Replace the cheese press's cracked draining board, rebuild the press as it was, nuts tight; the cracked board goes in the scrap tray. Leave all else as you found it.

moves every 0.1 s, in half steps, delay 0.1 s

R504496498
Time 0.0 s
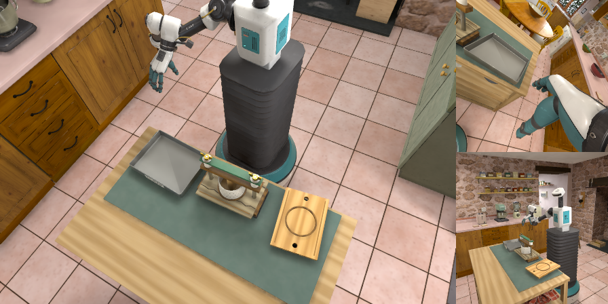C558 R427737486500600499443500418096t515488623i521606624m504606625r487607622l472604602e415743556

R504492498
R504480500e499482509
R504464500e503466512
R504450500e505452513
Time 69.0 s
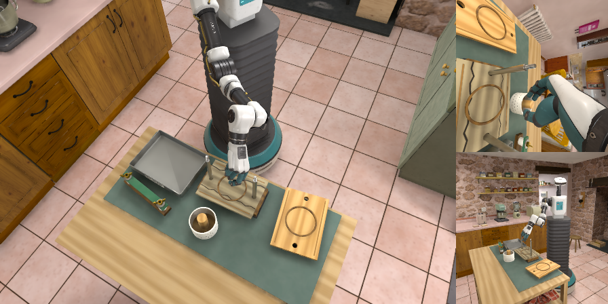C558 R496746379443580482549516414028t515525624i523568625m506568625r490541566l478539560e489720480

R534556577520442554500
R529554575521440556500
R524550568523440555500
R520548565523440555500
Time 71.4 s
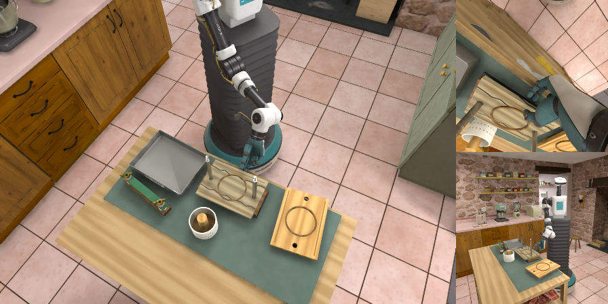C558 R503778400456531416514595528028t515525624i523568625m506568625r490541566l478539560e495737504

R486494477
R487496479
R491496484
hold
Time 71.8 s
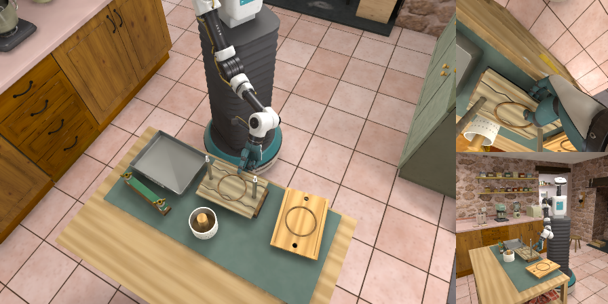C558 R500778395456531416514595528028t515525624i523568625m506568625r490541566l478539560e494735499

hold
hold
R502496506495500504500t500504500i500496500m500495500
R502498506493500505500
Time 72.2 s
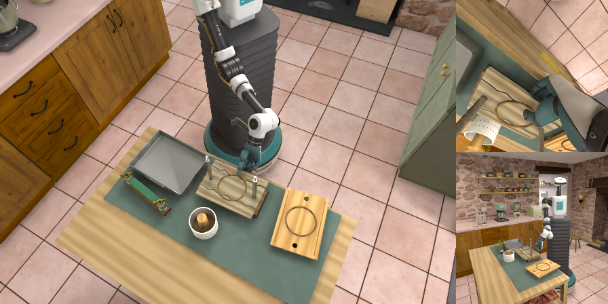C558 R500778395456530415514595527026t515526624i523567625m506567625r490541566l478539560e494735500

R503498507492500506500i500495500m500495500
R503498507491500504500t500503500i500495500m500495500
R503498507489500505500t500503501i501500500m501500500
R502496506489500505500i500501500m500501500
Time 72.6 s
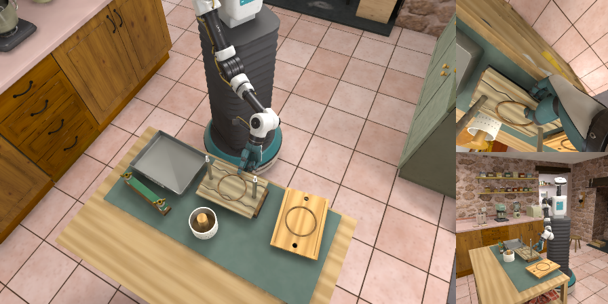C558 R501778396455522413510597520018t515531625i524564626m507564626r490541566l478539560e494737502

R502496506492500506500t500504500
R503498507492500506500t500506500
Rt500506500
Rt500505500
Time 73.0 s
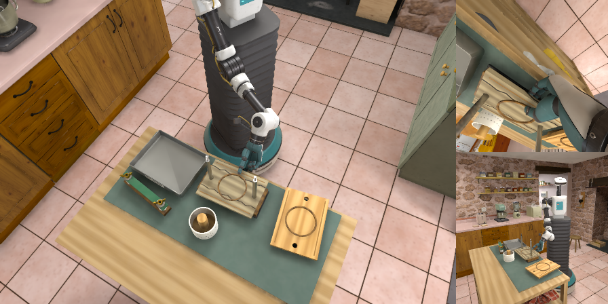C558 R501778396455517413507598516013t515537625i524565626m506564626r490541566l478539560e494737504

Rt500505500
Rt499505500
Rt500501499i500498499m500498499
R501496502493500503500t502518492i499489497m500490496r500500499l501500498
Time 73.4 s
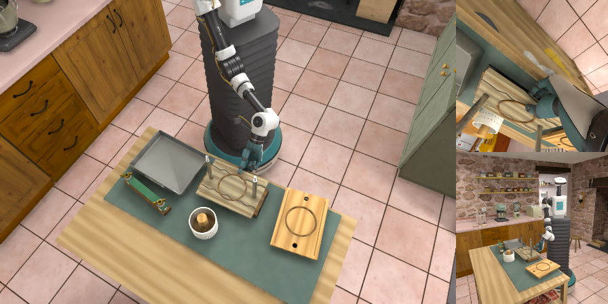C558 R501778396455518413508598516010t515540625i524565626m506564626r490541566l478539560e494737504

R501496502483500507500t504533482i497481493m499482491r500500497l501500497
R499494503475500512500t506540475i496477491m499477488
R498494501472500516500r500500497l501500497
R500496500472500516500r500500497
